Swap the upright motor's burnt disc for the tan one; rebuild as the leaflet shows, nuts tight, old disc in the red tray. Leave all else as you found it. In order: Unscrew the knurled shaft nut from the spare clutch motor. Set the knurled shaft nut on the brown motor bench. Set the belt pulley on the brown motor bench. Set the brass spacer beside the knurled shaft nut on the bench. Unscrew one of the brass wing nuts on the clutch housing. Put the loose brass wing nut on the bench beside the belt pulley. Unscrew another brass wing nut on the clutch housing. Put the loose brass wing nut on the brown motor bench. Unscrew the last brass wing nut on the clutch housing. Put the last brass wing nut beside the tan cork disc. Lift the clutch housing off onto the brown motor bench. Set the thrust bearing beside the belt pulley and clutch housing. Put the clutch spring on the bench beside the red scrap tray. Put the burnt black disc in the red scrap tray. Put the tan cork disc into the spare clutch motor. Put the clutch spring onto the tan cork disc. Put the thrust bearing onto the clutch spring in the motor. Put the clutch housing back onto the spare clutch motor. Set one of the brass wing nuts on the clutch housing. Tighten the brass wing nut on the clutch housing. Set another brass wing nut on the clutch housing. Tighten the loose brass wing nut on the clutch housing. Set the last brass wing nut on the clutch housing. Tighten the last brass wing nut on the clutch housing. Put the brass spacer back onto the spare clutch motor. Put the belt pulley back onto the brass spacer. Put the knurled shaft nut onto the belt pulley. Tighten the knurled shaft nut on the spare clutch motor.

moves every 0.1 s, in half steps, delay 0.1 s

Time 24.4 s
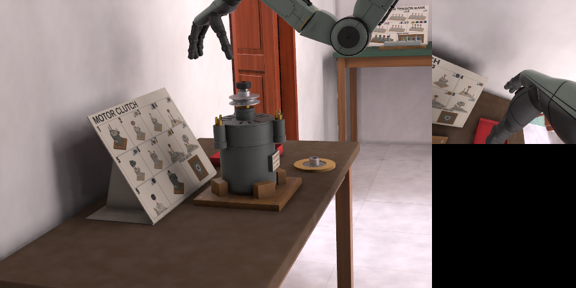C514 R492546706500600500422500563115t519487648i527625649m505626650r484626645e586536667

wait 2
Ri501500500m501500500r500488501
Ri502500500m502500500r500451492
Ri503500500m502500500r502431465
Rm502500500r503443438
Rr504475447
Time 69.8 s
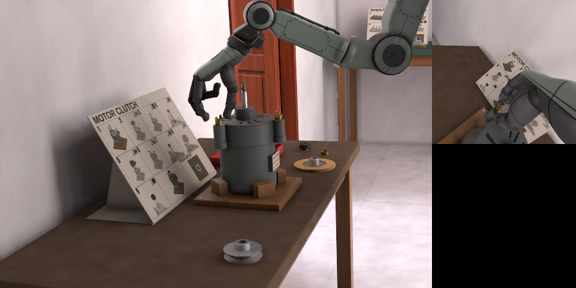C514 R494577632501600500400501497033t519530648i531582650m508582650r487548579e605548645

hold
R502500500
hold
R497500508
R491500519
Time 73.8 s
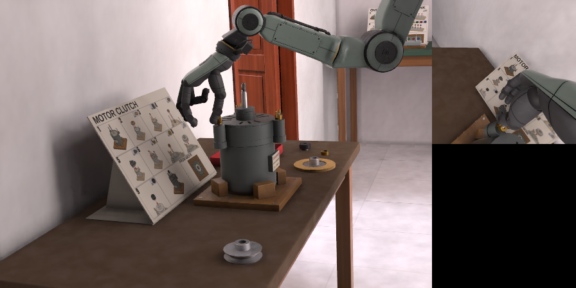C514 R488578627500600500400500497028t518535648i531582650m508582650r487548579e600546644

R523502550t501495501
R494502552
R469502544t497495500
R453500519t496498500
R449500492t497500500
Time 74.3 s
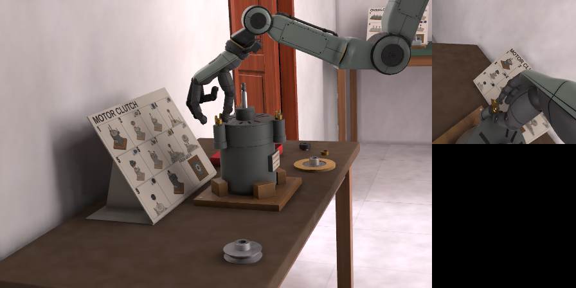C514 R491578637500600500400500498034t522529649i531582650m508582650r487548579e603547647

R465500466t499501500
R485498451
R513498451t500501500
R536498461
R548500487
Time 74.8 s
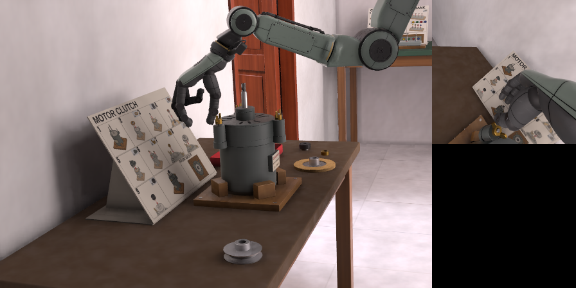C514 R485578629500600500400500498034t520529649i531582650m508582650r487548579e597544644

R551500514
R536500532
R512500540
R497502536
R490502525
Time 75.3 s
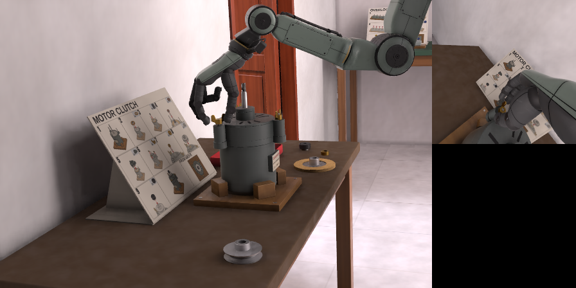C514 R494578633500600500400500498033t520530649i531582650m508582650r487548579e606548646

R490500513
hold
hold
hold
R507500495
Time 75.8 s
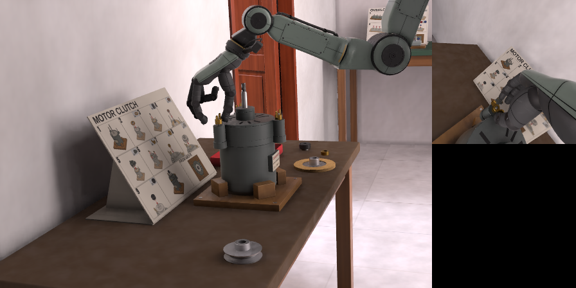C514 R493578636500600500400500498033t520530649i531582650m508582650r487548579e605547647

R514500490
R515500484
R511502483
R506502489
hold
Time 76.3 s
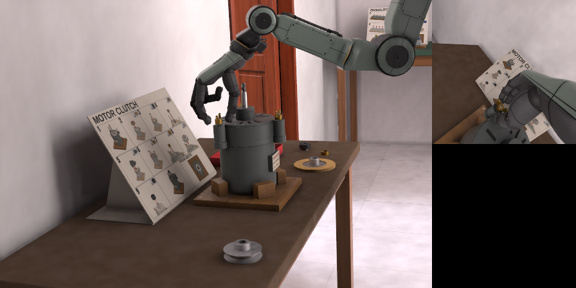C514 R496578633500600500400500498033t520530649i531582650m508582650r487548579e607548646

hold
Rt500502500i500498500m500498500
Rt500506500i500495500m500495500
hold
Rt499505500i500495500m500495500
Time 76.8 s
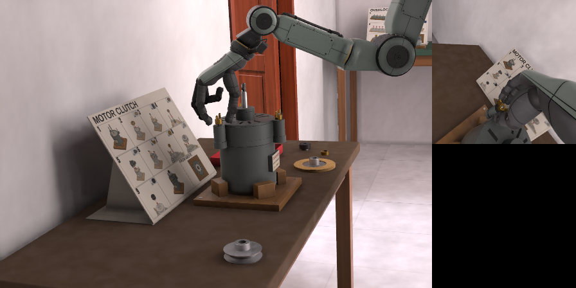C514 R496578633500600500400500498026t520533649i531579650m508579650r487548579e607548646

Rt499504500i500495500m500495500
Rt500505500i500495500m500495500
Rt500505500i500495500m500495500
Rt500505500i500495500m500495500
Rt500500499i500495500m500495500
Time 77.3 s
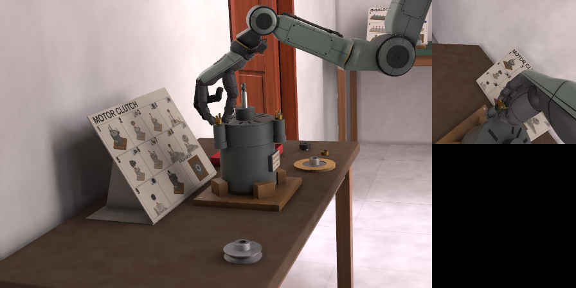C514 R496578633500600500400500498013t520540649i531572650m508572650r487548579e607548646

Ri500499500m500495500
Rt501506499i500498499m500499499
R500500500t501512497i499497498m500499498r500500498
Rt501516496i499494498m500497498r500500496
Rm500495498
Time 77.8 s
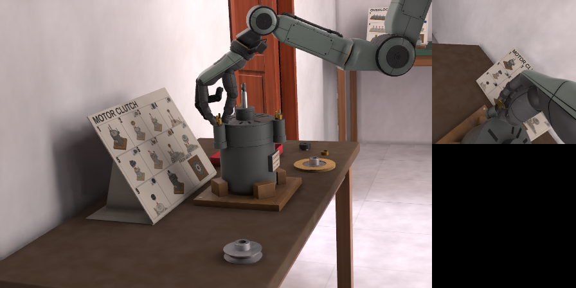C514 R496578633500600500400500498009t519541649i531570650m508569650r487548578e607548646

Rr500500496
R498498500t502513496m499494497r500500497
R498496500r500500497
Rr500501497
hold
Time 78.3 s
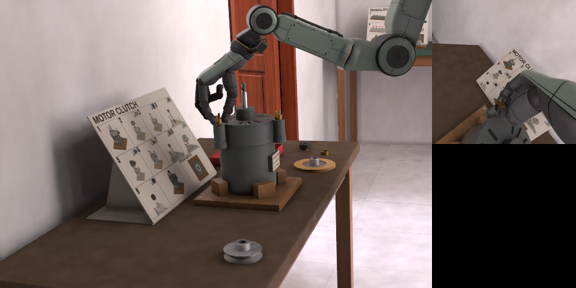C514 R496578633500600500400500498008t519542649i531569650m508568649r487548573e607548646

Ri498494498m500495498r500501497
hold
Rr500501498
R500498500
R500496500i499493498r500502499
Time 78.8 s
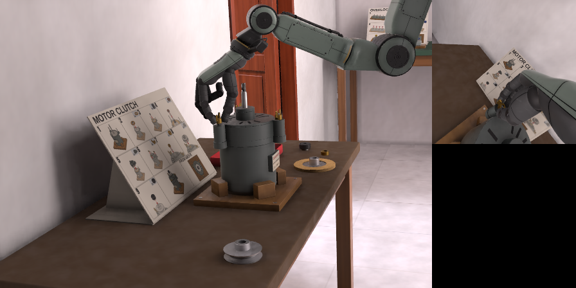C514 R496578633500600500400500498008t519542649i530569650m508568649r487550569e607548646

R500494500
R500490500
R500476500
R501462496
R507466483500498500500
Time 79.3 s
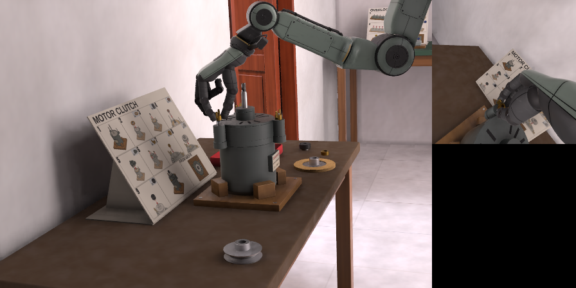C514 R496575633500600500400500498008t519542648i531570650m508569649r487552568e606548646

R513482468500496500500
R520512450500492500500
R524538435500490500500
R529554428500488500500
R530558424500488500500
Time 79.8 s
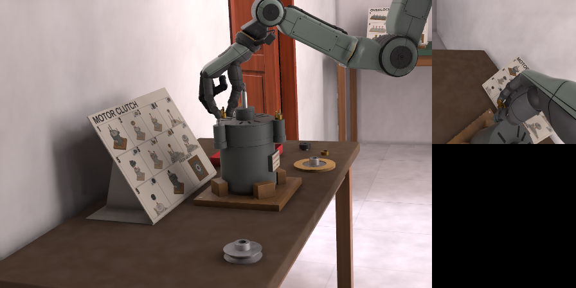C514 R500574622500600500400500492008t519542648i531570650m508569649r487552568e608549643

R530560424500488500500
R529560426498488500500
R529562428498488500500
R529566428498488500500
R529566428498488502500
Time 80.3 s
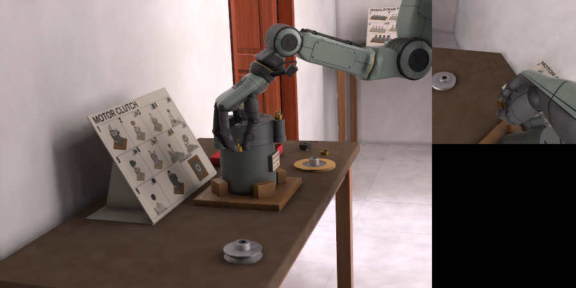C514 R508591601500600501402501481008t519542648i531570650m508569649r487552568e616551640

R529568431498488502500
R527568431498488500500
R526570433500488500500
R524570437500488500500
R522570445498490502500
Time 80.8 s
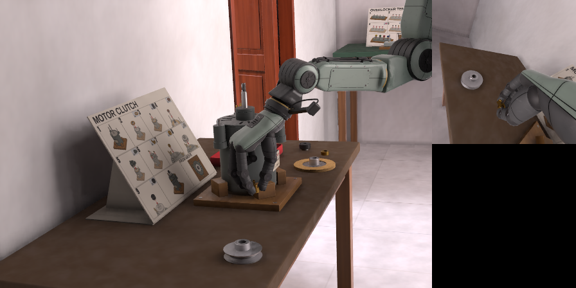C514 R515610581500600501405501470008t519542648i531570650m508569649r487552568e618551636

R514566462498494502500
R509562479498496500500
R503552492
R500540498t502509498i499494498m500496499
R498520500t501503499i500498499m500499499
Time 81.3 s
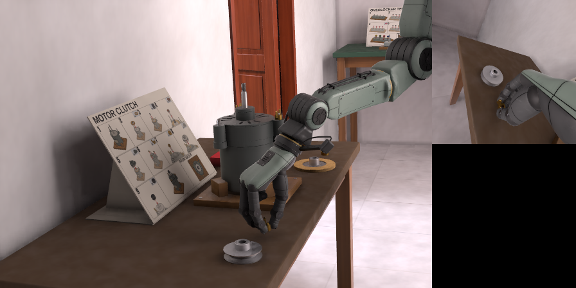C514 R519629572501600500407501464008t519542648i531570650m508569649r487552568e615549632

Rt500499500i500501500m500500499
Rm500501500
Ri500501500m500501500
Rt500499500i500502500m500501500
Rt500497500i500504500m500503500
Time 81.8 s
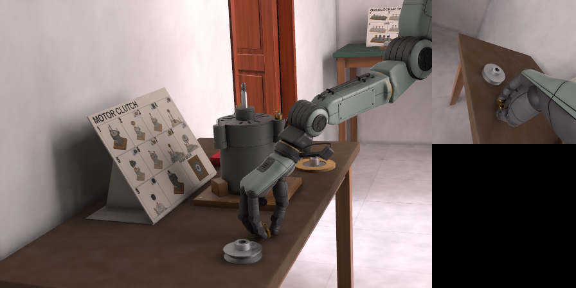C514 R519631572500600500407500464011t519540649i531571650m508570650r487552568e615549632

Rt500493500i500509500m500508500r500499503
Rt500490500i500510500m500508500r500499506
Rt501491500i500509500m500505500r500499506
Rt501493500r500499506
Rr500498505
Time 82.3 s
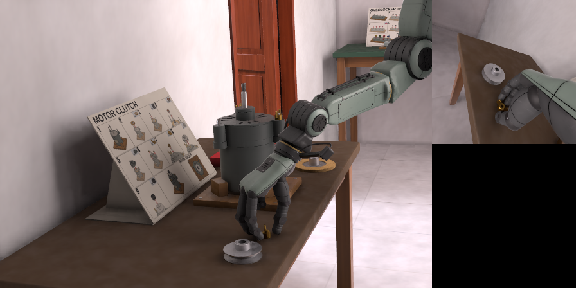C514 R519631572500600500407500464030t519531648i531581650m508579650r487550574e615549632

Rt500502500i500498500r500498505
Rt500506500i500499500m500499500r500499502
Rt500511498i500497499m500497499r500500498
R500502500t501513497i499495499m500495498r500500496
Rt501511497i499495499m500495498
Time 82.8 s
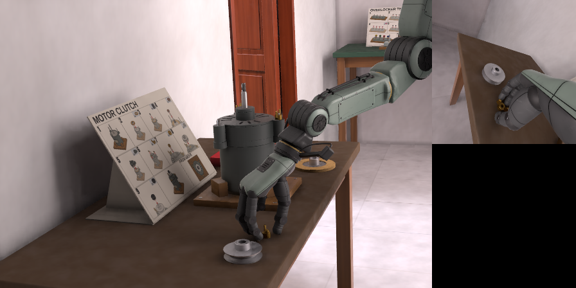C514 R519631572500600500407500464026t520534648i531580649m508578649r487548578e615549632

Rt501506499m500497499r500500497
Rt499491503i501502501m500505502r500500504
Rt499488503
Ri501503502
hold
